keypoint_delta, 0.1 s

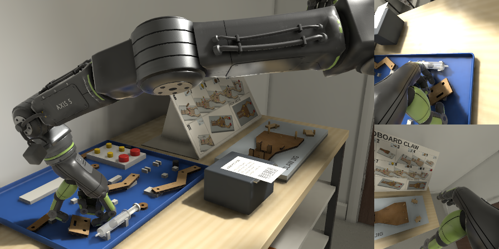R 328 90 1028, 0 100 0, -29 0 96, 96, tips 15 -12 123, 21 106 124, 4 106 125, -13 107 122, -28 104 102. L -201 439 676, -24 97 -3, -96 -24 -13, 26, tips 16 -18 107, 16 -75 108, 6 -44 74, -10 -40 66, -21 -39 60. Base. Camera 450, 0 33 94, 100 0 0

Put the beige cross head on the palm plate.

R501500500499500500499500500 L500502500499500501499500501t500500500i500500500m500500500r500500500l500500500 B500500500
